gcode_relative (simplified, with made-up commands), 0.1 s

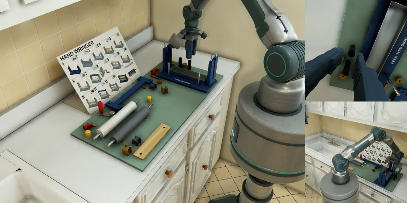R 414 -495 107, 0 0 -100, 35 94 0, 28. Base. Camera 290 936 852, 18 -78 -60, -98 -22 -2

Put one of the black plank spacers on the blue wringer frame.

G91 G1 X-0.4 Y0.2 Z-7.5 A-0.1 B-0.2 C0.2 S28.3
